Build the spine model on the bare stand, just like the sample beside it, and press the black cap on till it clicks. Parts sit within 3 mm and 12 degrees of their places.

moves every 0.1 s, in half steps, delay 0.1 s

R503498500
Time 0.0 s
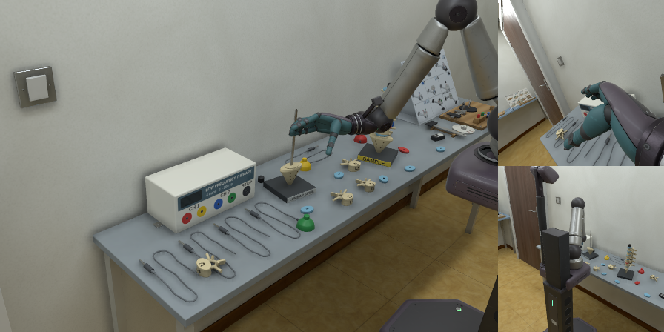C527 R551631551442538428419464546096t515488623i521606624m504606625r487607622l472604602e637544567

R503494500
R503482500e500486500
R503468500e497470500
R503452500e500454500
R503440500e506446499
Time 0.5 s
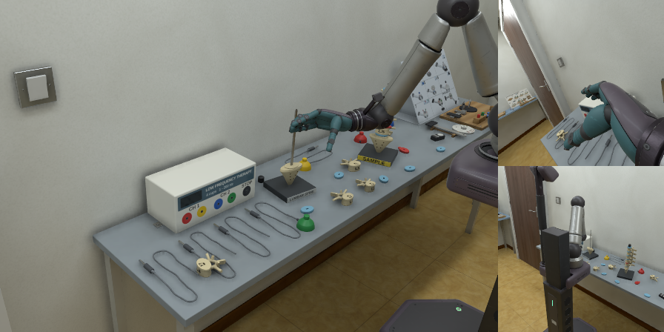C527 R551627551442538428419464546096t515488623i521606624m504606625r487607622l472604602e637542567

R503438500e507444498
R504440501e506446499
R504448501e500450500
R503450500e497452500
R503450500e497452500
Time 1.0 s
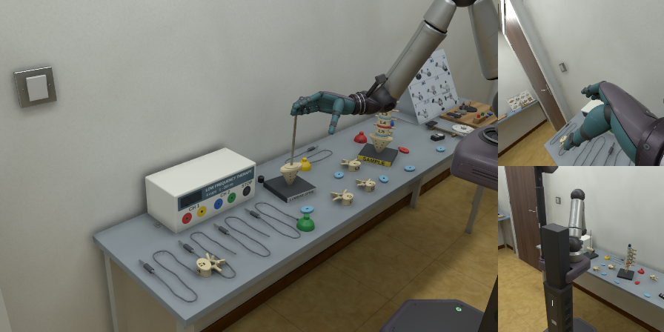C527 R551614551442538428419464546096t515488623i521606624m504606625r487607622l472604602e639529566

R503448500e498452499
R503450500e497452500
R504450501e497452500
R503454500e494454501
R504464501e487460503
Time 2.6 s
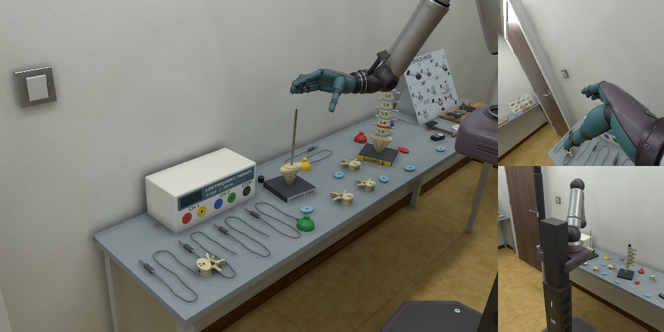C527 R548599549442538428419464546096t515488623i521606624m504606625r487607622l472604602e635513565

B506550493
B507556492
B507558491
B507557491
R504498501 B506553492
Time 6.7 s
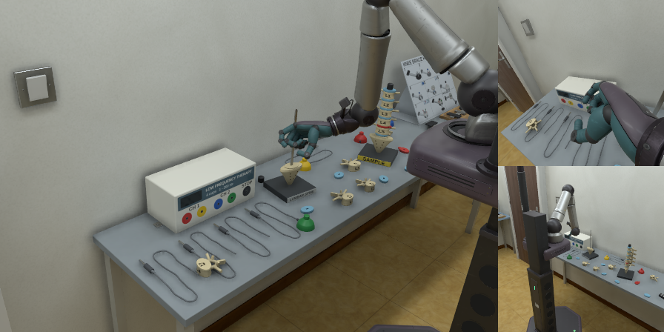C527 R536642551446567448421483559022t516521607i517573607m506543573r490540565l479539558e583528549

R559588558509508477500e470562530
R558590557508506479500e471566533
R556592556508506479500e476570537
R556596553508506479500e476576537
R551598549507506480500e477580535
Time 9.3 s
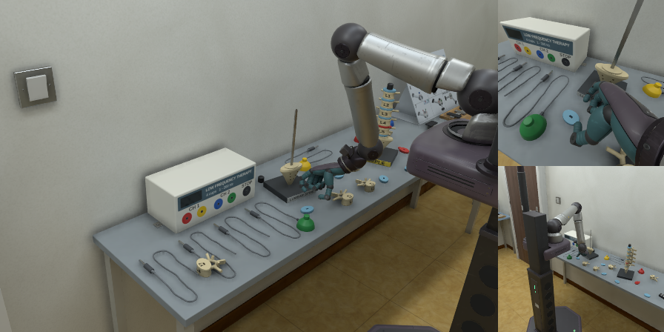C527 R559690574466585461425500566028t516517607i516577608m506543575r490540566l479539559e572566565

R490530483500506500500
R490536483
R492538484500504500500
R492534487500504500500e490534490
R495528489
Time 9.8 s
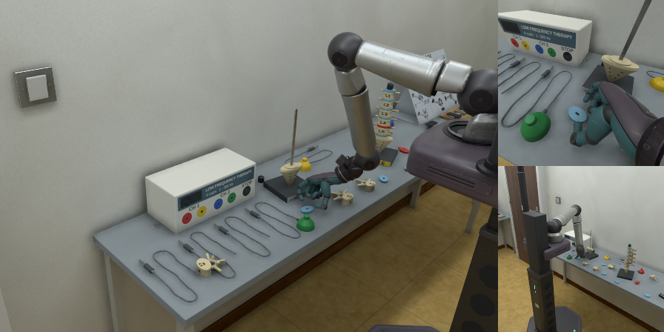C527 R557697571465586462427500568028t516517607i516577608m506543575r490540566l479539559e570573564

R498522493
R498516496
hold
R501508498
Rt499499500
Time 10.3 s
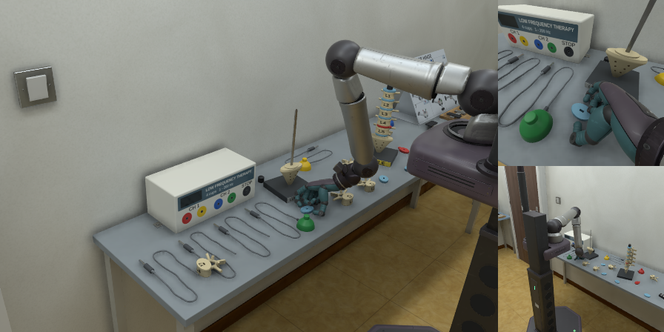C527 R555702569464585463428500569028t516517607i516577608m506543574r490540566l479539559e569577563

Rt498499500
Rt498499500i500501500
Rt500505500i501494500
R502504497t501512500i502488501
R502500497
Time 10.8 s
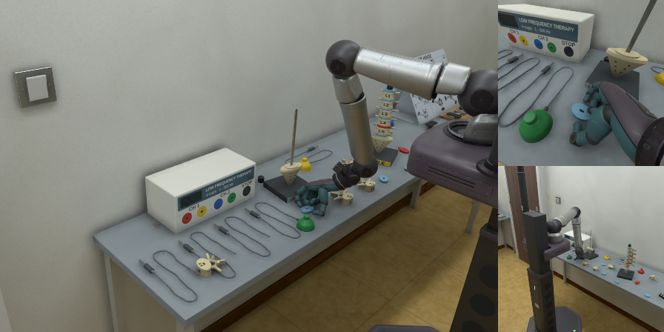C527 R555702569464586463428500569028t517517607i516576607m506543574r490540566l479539559e569577563

R502498497t500509500i500495500
R502498497500500500500t499496500i500499499
Rt499498499i500497498m500500497r500500498l500500498
R503500500t499497499r500500497
Rt500501499m500500497l501500497
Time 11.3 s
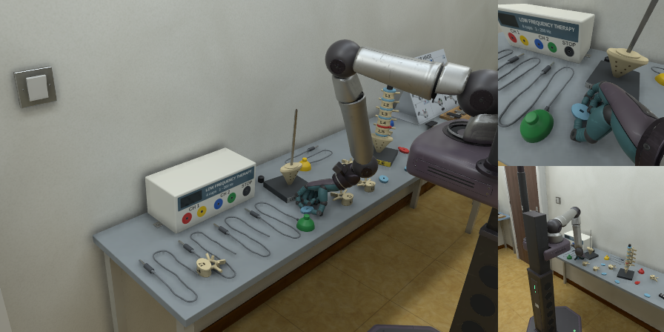C527 R555702569465586463428500569019t517522607i517568608m506543574r490540566l479539559e569576563

Rt500502499m500500497r500500497
Ri500498500m500500497l501501498
R502496501r500501498
R502490501l500501499
R503480500i500497499
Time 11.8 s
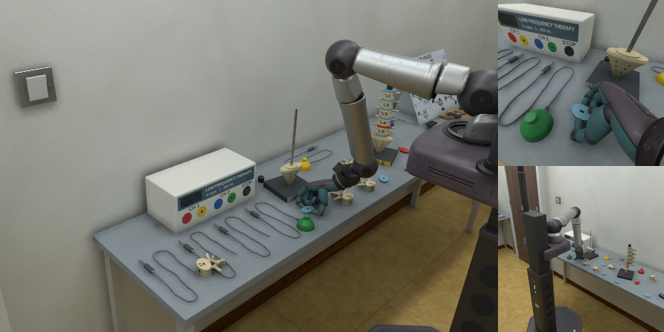C527 R555702569465586463428500569018t517522606i517567608m506543569r490540562l479540556e569577563

R504468501
R505452504
R510430507e507434490
R513408512
R521390518
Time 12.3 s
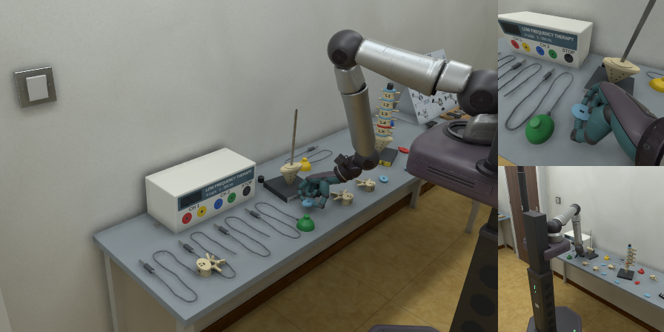C527 R556693569465586463428500569018t517522606i517567608m506543569r490541561l479540555e570568562

R528380523
R534376528500498500500e550380489
R535376533e557380482
R531378540e567382479
R526380549t501502500i501496499m500501499r500500499e575388478
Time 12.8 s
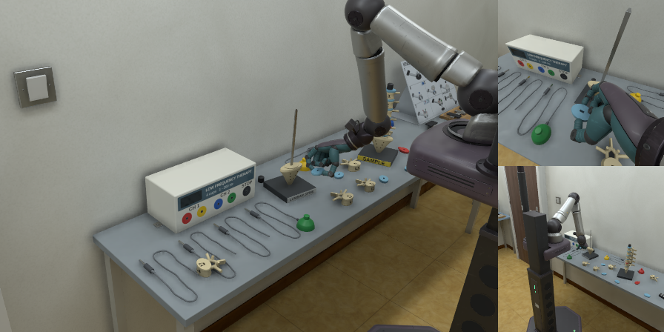C527 R562667575465586463427500569018t517522606i517567608m506543569r490541561l479540555e579542559

R517384562l500500499e576400477
R507390572500498500500e574414477
R495398585e563434482
R486408594t499501499e548456488
R475418598500498500500e531476495
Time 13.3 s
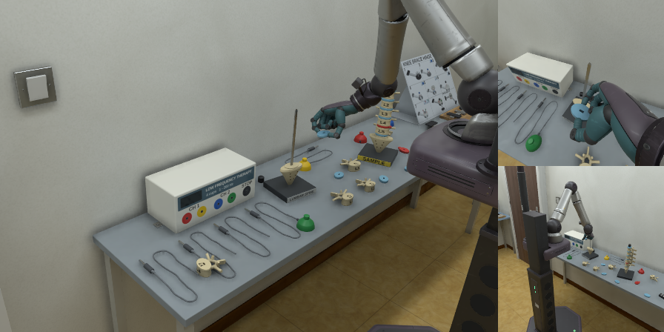C527 R564642589465586463427500568018t518523607i518567608m506544568r490541560l478540554e595520554

R469424601
R460432589
R457442573
R457462538
R464480509
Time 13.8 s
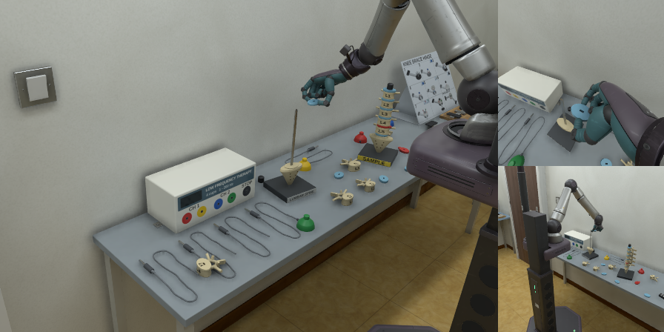C527 R556625610466586462426500567018t517523606i518567608m506544568r490541560l478540554e599517554

R476494492
hold
hold
hold
hold
hold
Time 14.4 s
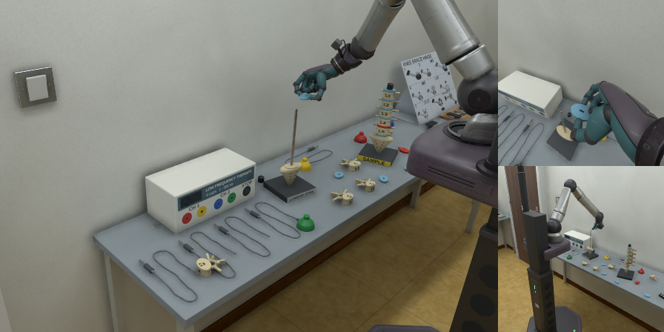C527 R551623611465586462426500568018t517523606i518567608m506544568r490541560l478540554e599517553

R504498498
hold
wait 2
R494500488500502500500
R483504475500504500500
R474506464500508500500
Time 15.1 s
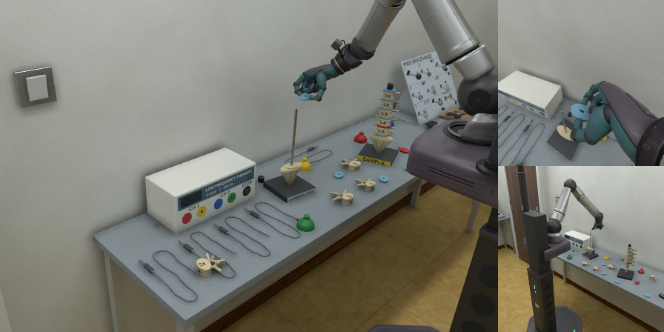C527 R551623610465586463427500568018t517523606i518567608m506544568r490541560l478540554e599517553

R469508460500510500500
R473510463500508500500
R478512469500506500500
R487512481500504500500
R493510490
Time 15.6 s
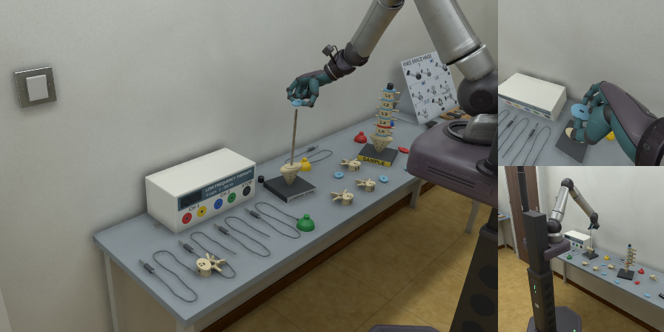C527 R544625602463586465431500572018t517523606i518567608m506544568r490541560l478540554e598515548

R500510497
R501510498
R503510500
R503510500
R503510500
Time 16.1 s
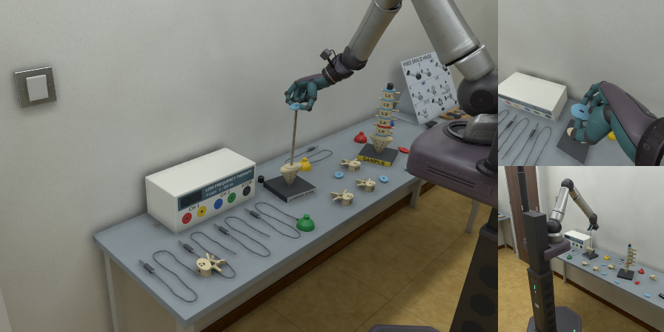C527 R543628601463586465431500573018t517523606i518567608m506544568r490541560l478540554e596517548

R503510500
R503508500
hold
hold
hold
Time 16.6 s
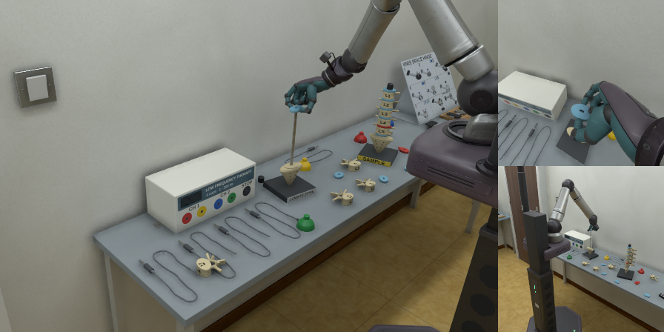C527 R543630602463586465431500573018t517523606i518568608m506544568r490541560l478540554e595518549

hold
R504508498t501501500i500495498
R504518498
R504532498m500500499r500501499
R504542498t500502500i501494498l500500499e472530514
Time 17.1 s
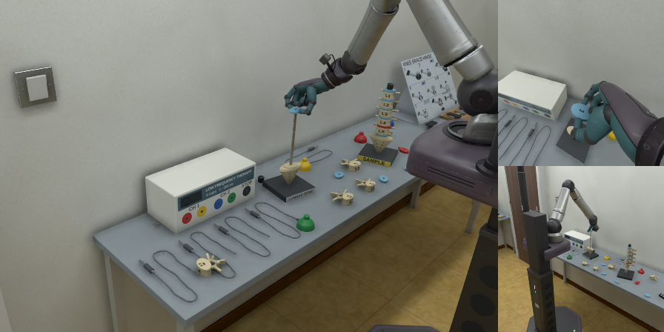C527 R543631602463586465431500573018t518523606i517568608m506544568r490541560l478540554e594519549

R504556498m500500498r500501498e465540521
R504568498e461548526
R504580498e459560532
R504590498e457568535
R505596496e457576535
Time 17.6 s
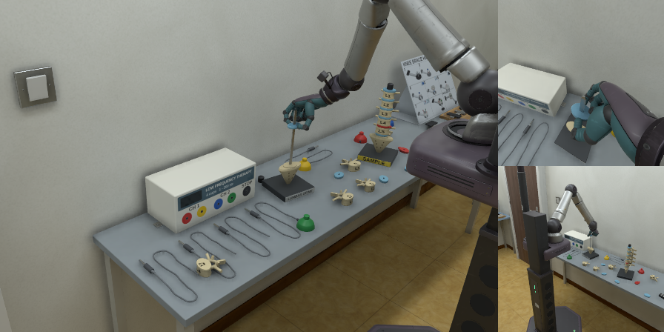C527 R543646602463586465431500572017t518524607i517568608m506544566r490542558l478540553e587527554

R507596498500502500500e460580535
R507598498
R507596498
R507586498t500501499
R508570496
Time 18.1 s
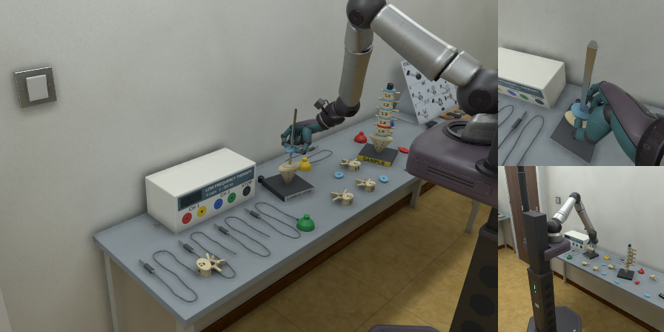C527 R543665602463586465432500573017t517524607i517569608m506544566r490542558l478540553e579544562

R508554496
R509540494
R509528494500500500500
R509520494t499500500
hold
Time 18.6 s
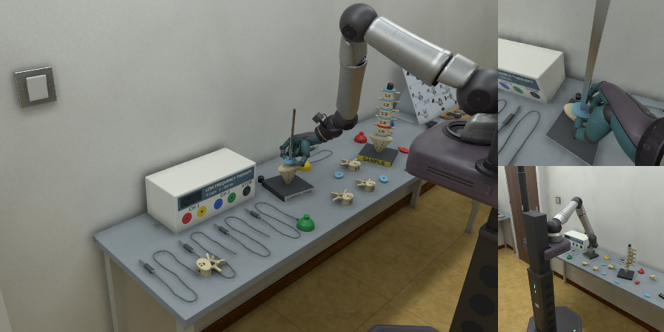C527 R542677602462586465432500573017t517525606i517570608m506544566r490542558l478540553e576554566

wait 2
R506504495i501493498
Ri500496499
Ri500500501
Rt500498500i500502500
Rt500495500i500504500
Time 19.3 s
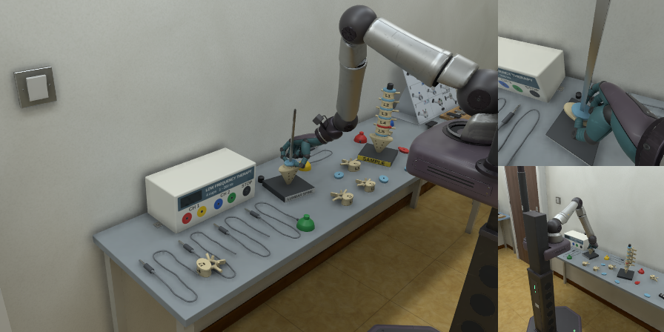C527 R543678602463586465432500573018t517525606i517570609m506544566r490542558l478540553e576555566

Rt499493500i499506499m500500502r500500502l500500502
Ri499506498m500499505r500498503l500500503
Ri499504499m500500506r500497504
Rt500499500i500501499m500500506r500498504
R503494500i500499500m500500504r500500502l500500502e496500495
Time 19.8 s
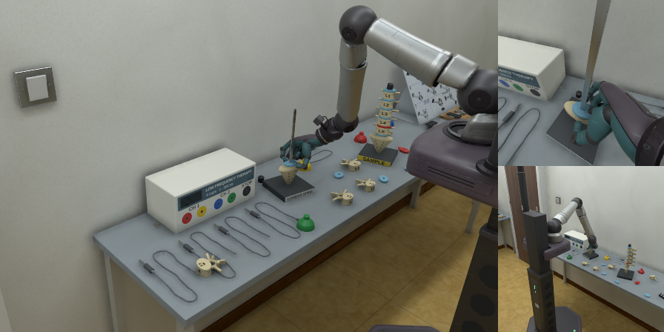C527 R543678601463586465432500573027t516518606i516577607m506544569r490541561l478540555e576555566

R504484501r500500502
R511474508r500501503l501499503
R525466520
R539462535
R552464548
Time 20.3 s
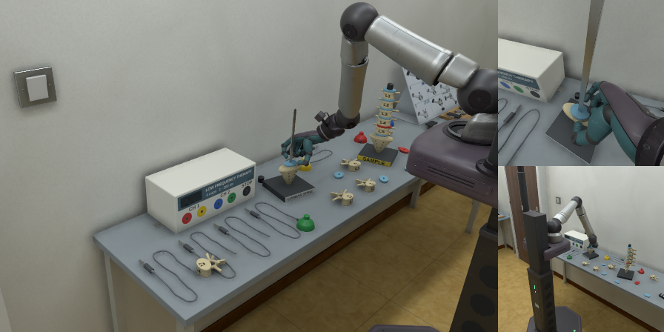C527 R545674603463586465432500573027t516518606i516577607m506544574r490540566l479540559e577553566

R558470552e528488530
R557478551e523496529
R545486537
hold
R510496507
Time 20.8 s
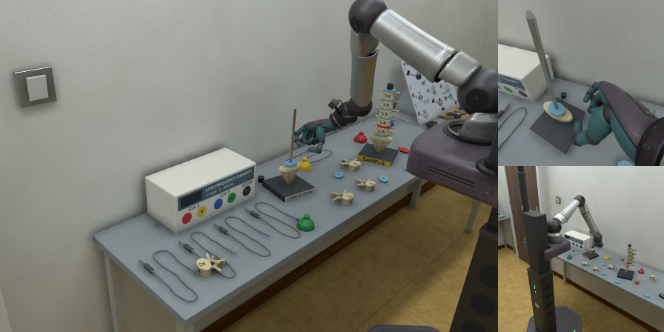C527 R556668613463586465432500573027t516518606i516577607m506544574r490540566l479539559e583550572

hold
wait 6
Rt501499501i500501502
Rt502495508i499506510
Rt501487515i498517516
R500498500t497477516i499523514
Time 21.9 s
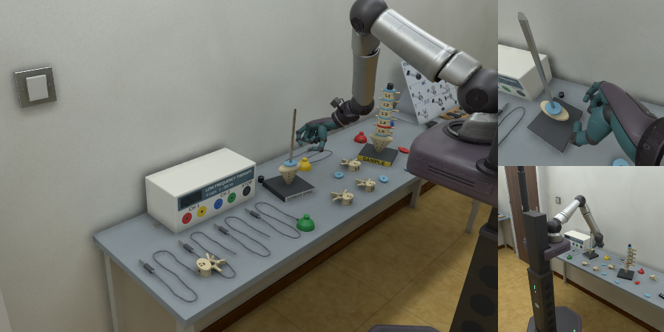C527 R557668614463586465432500573030t517516608i516579611m506544574r490540566l479539559e583550573

Rt498476509i501518507
Rt499484502
Rt500494499i501505499
Rt500497499i500503499
hold
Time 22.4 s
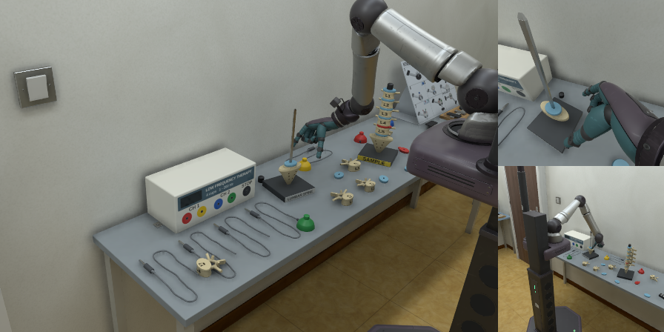C527 R557668615463586465432500573068t516490624i516603625m506544574r490540566l479539559e583550573

hold
hold
R516500495500506500500t500517502i500483502
R533500489500514500500t500510503i500490503r500500499
R555500483500524500500t500508501i500492501r499500500
R570500479499532502500t500503499i500497499
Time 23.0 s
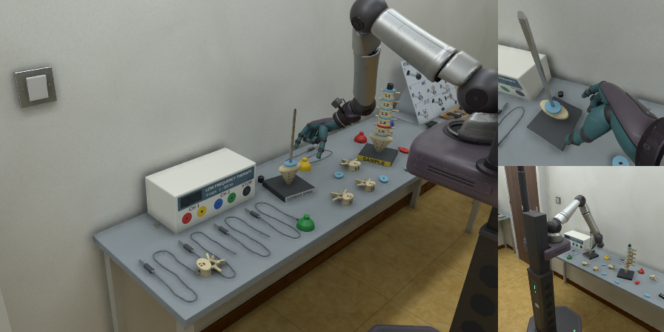C527 R559668614462586466434500575055t515498625i515594626m506544574r490540566l479539559e584549573

R585500475499538502500t500507499i500494499e506492502
R594502472499542502500t500502500i500498500
R599502473500546500500t500503500i500498500r501500500
R598502475500546500500t500504500i500495500
R593502478500546500500t500507500i500492500m500500497r500500497l500500497
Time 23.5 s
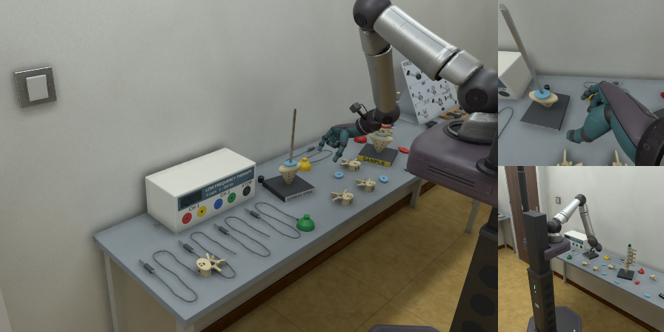C527 R575668610453585477456500590049t515503625i515590626m506544574r489540566l479539559e586547574

R587504482500546500500t500501500i500498500m500500501r499500500l500499500e505514514
R581504487500546500500i500503500m500500501r500500501l500500501e503516512
R575502493499546502500e505516514
R567502499499546502500
R562502506500544503500
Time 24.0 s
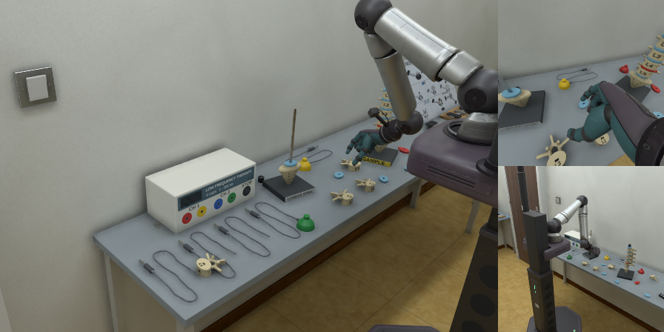C527 R596669606448585497495500600045t516506625i515588626m506544574r490540566l478539560e587549577

R555502513502544501500
R549502521500546500500
R540502527500546500500
R532502534500546500500e497490490
R524502542500546500500e493488485
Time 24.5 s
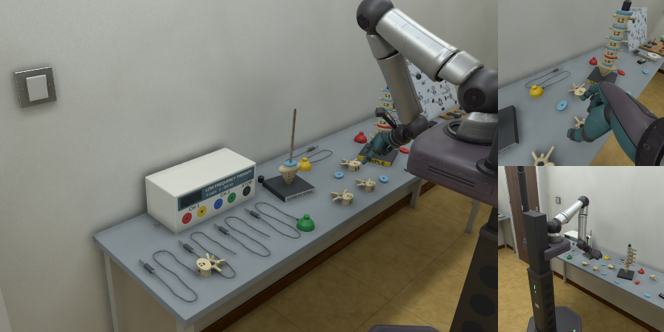C527 R608670611449585516530500595045t516506625i515588625m506544574r490540566l478539560e589550579

R515502551500546500500e491486481
R509502559502546501500e488488479
R507506562502546501500e484496478
R506514564500546500500e476508478
R503522564500546500500e468524479
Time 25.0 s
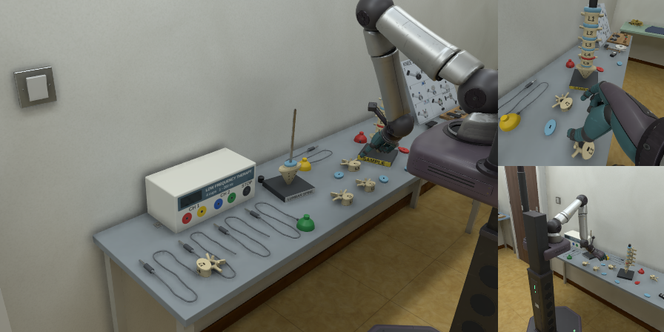C527 R612670623457584534562500579045t516506625i515588625m506544574r490540566l478539560e587548576

R501536560500542500500e462544485
R498548553502534501500e459562488
R496554536500522500500
R497548520
R499530509
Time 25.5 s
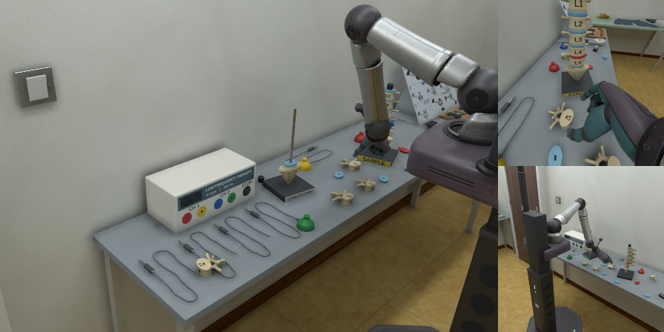C527 R612679636469584545582500557045t516506625i515588625m506544574r490540566l478539560e580557573

hold
hold
hold
R500508503
R498518506
